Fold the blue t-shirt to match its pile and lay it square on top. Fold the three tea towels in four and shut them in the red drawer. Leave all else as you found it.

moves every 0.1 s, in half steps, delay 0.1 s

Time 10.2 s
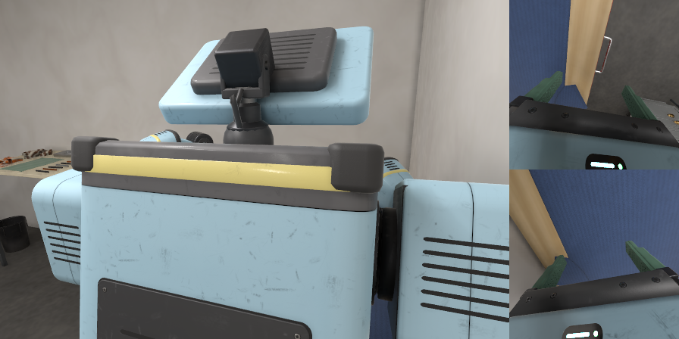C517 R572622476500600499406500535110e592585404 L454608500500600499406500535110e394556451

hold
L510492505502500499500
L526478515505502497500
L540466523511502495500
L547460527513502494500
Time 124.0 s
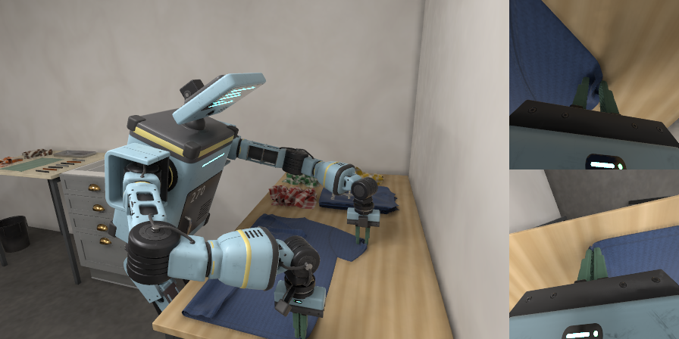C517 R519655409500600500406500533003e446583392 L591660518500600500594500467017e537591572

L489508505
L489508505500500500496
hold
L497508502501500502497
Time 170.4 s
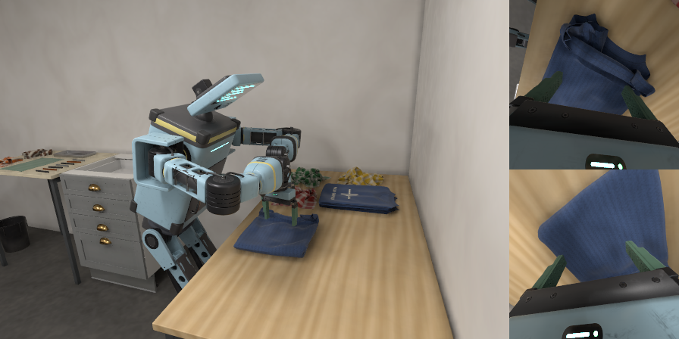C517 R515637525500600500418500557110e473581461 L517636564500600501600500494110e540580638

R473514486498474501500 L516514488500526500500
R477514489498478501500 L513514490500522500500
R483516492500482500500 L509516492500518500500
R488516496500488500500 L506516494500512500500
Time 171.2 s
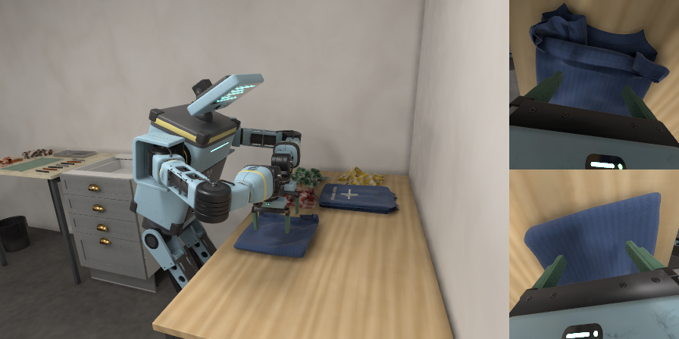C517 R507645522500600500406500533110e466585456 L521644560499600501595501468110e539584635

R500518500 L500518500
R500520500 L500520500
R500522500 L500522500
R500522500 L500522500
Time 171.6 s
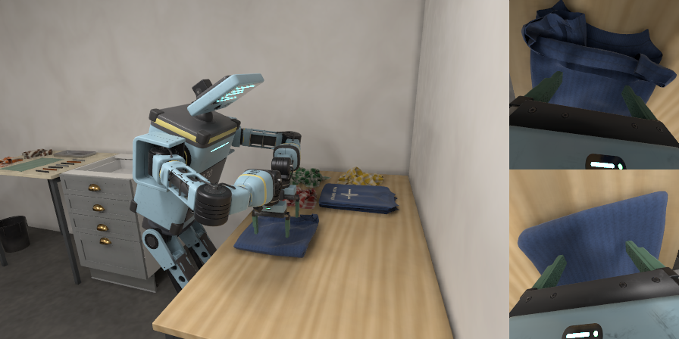C517 R507648522500600500406500533110e466587456 L521648560500600501595501468110e539584635

R500522500e501504502 L500522500
R500522500 L500522500
R502522499 L500524500
R500522500 L500522500
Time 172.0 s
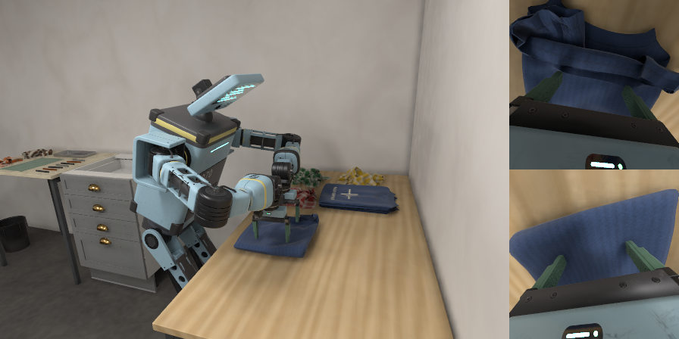C517 R507654522500600500406500533110e466589457 L521653560500600501595501468110e539588635

R500514500 L500514500
hold
R500500500
hold
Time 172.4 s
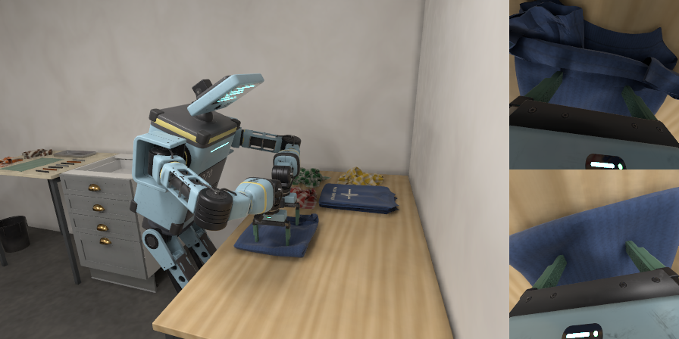C517 R507656522500600500406500533110e466590457 L521656560500600501595501468110e538589635

hold
R500502500
hold
R500504500
R500504500
R500504500
hold
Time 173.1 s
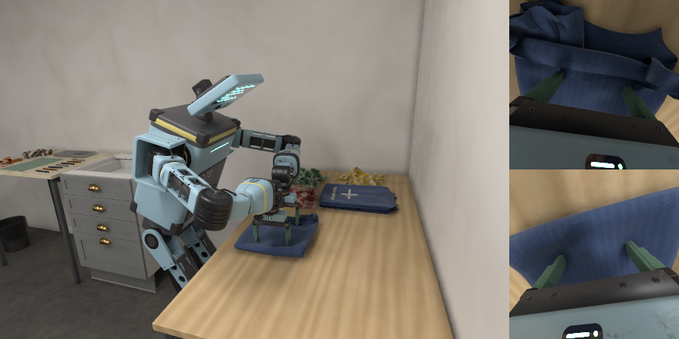C517 R507657522500600500406500533110e466590457 L521656560500600501595501468110e538589635

hold
R500504500
hold
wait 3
L505500511
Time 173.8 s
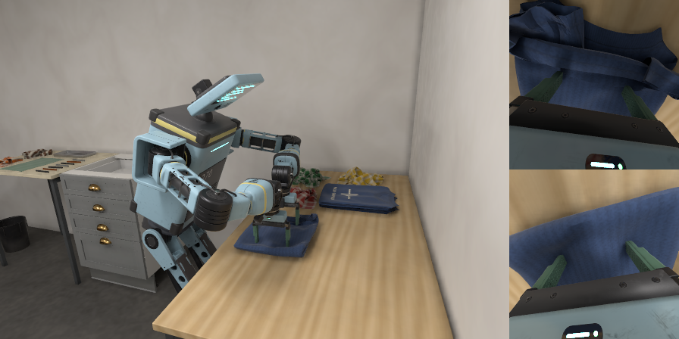C517 R507657522500600500406500533110e466591457 L521656560500600501595501468110e538589635

L509500523
L509500527499502498500
L508500525
L510500524
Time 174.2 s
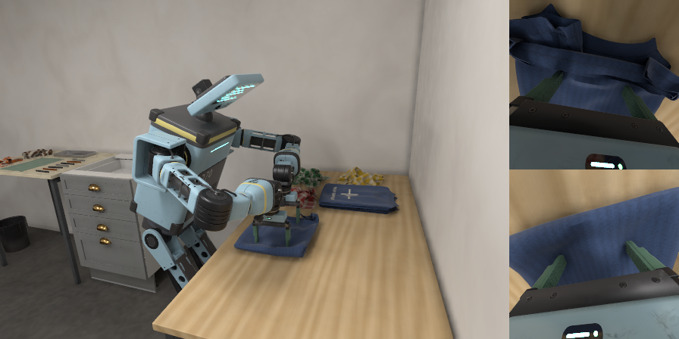C517 R507657522500600500406500533110e466591457 L522656565500600500594500467110e539589641

L511500526
L509500527
L509500527
L509500527
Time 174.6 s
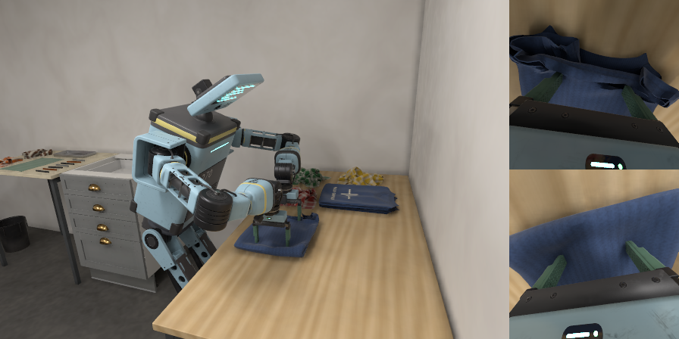C517 R507657522500600500406500533110e466591457 L525655571500600500594500467110e538588647

L511502526e498490527
L509502527
L511500529
L511502529
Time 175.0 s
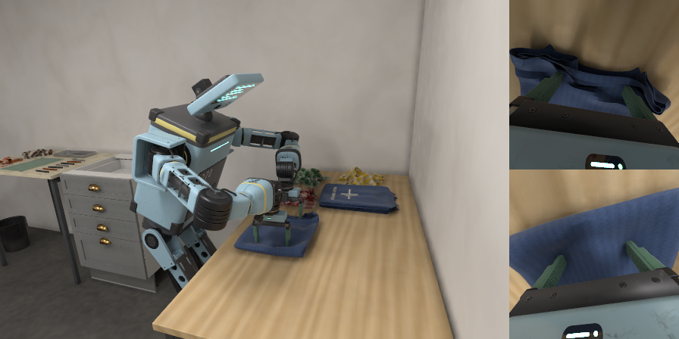C517 R507657522500600500406500533110e466590457 L527656577500600500594500467110e538587653

L509500527
L509502527
L509502527
L510502524
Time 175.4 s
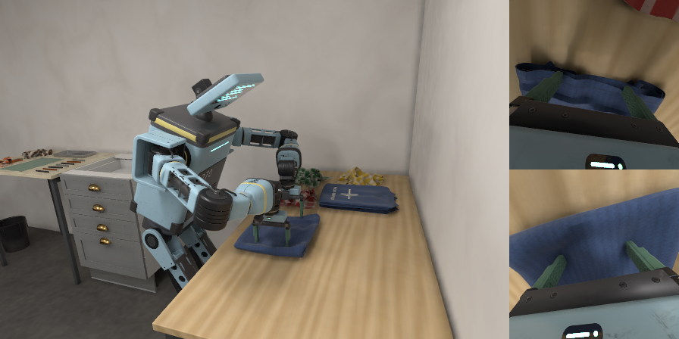C517 R507657522500600500406500533110e466590457 L529656583500600500594500467110e537586660

L509502523
L506502522
L505500520
L505494516
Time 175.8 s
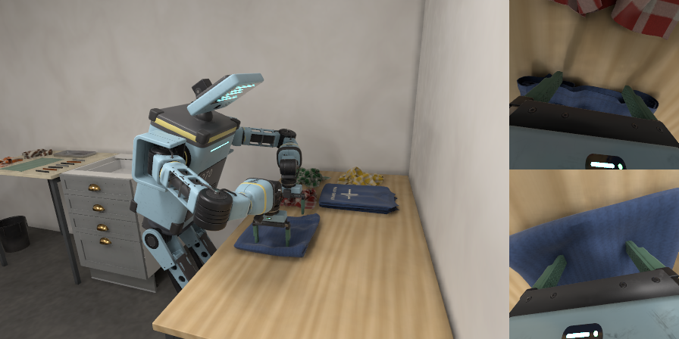C517 R507657522500600500406500533110e466590457 L531656588500600500594500467110e535586664

L506486513
L506476513
L505468511
L504460510
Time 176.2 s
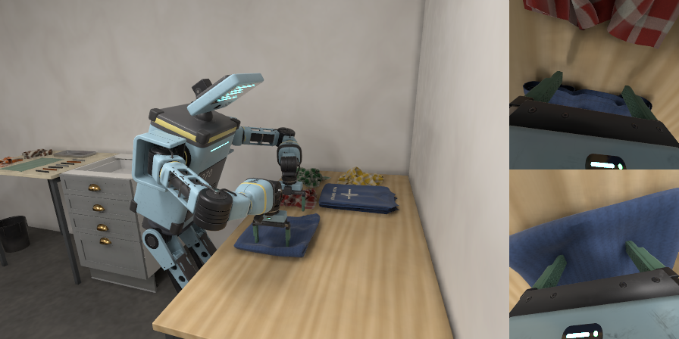C517 R507657522500600500406500533110e466590457 L532652591500600500594500467110e535583668

L502460508
L500476504e500480504
hold
L500500500
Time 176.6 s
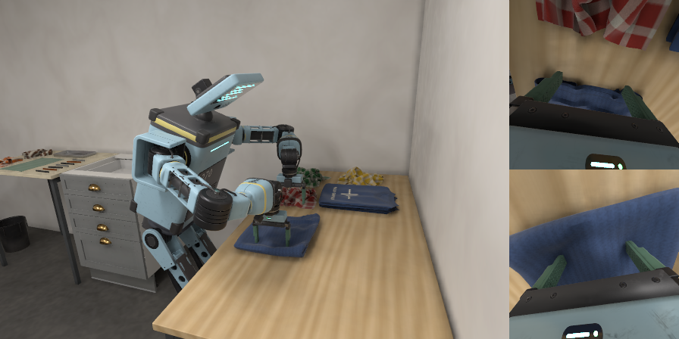C517 R507657522500600500406500533110e466590457 L532646592500600500594500467110e535579669

R500502500
R500500500 L502498499
R498486501 L502486492500506500500
R498468501500502500500 L503472482500514500500
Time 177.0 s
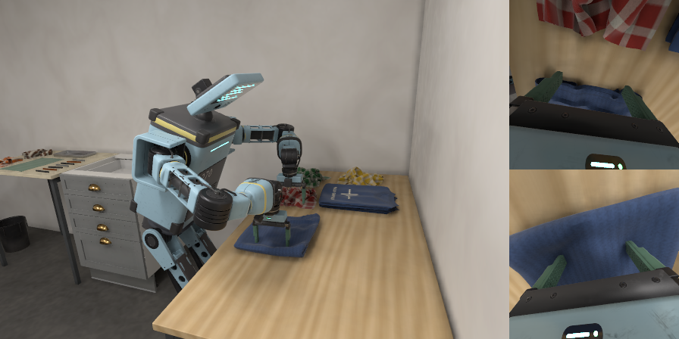C517 R507656522500600500406500533110e466590457 L533645592500600500594500465110e535579668

R498458501500504500500 L504466479500518500500
R497458499500506500500 L502466480500518500500
R498458501 L504468479500516500500
R497460502498504501500 L504468479501516502500
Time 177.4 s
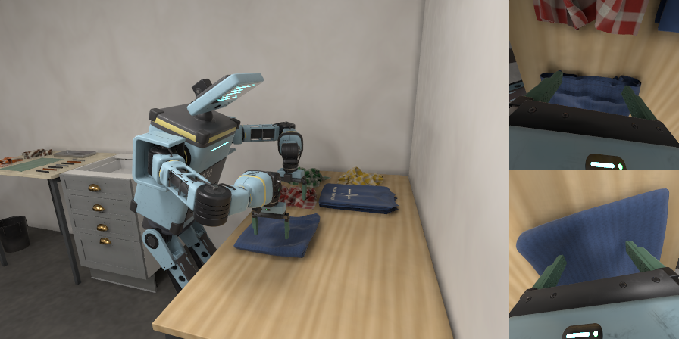C517 R507648522501600500407501536110e466587456 L533638588500600500589500454110e536576666

R498474501 L502480487501510502500
hold
hold
R490494504501510502491 L507498477499510498491
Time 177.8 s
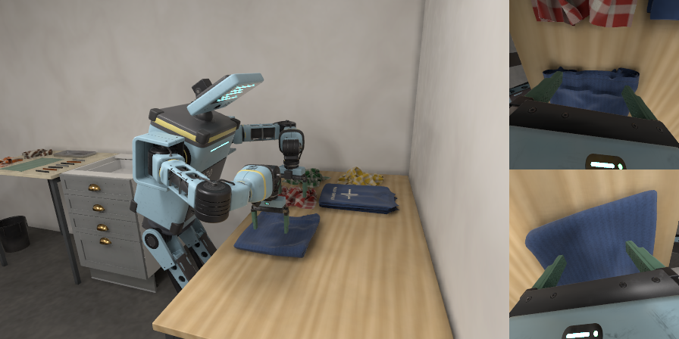C517 R507643522500600499407500537110e467584456 L534635585499600500586501449110e537574663

R481488507503522501500 L513496452499520498500
R479488508502526499491 L515494444500524500491
R479488508500526500500 L514496447500524500491
R480488510500526500491 L514498449500524500491
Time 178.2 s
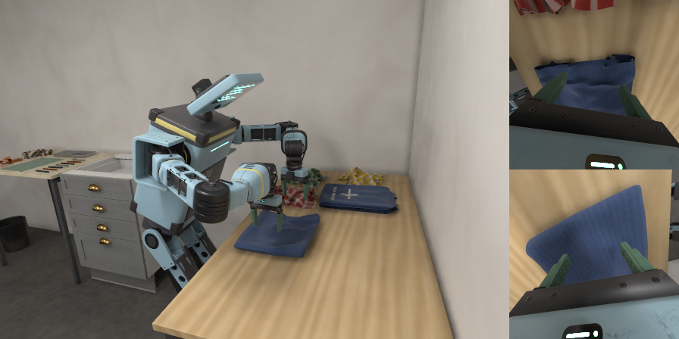C517 R502641523500600500415500553092e466584456 L537633574500600500576500435092e539574652

R480490510500526500500 L512498451499526498491
R479492508501526502491e501494497 L511498449499526498491e505492450
R481492507501528502500 L508498448500524500491
R481492507500528500491 L506498449500524500491
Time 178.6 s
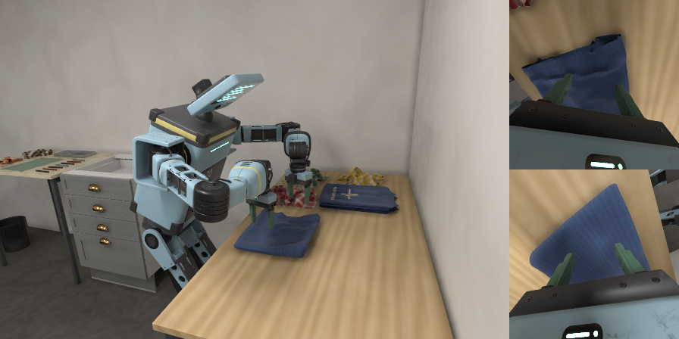C517 R498639525500600500426500568074e466583455 L539633564500600500564500423074e540574643

R482492509500528500500 L505498450499526498491
R484494508500528500491 L503500451499526498491
R484496508500528500500 L501500452500526500491
R484498508501530502491 L498500454500526500491
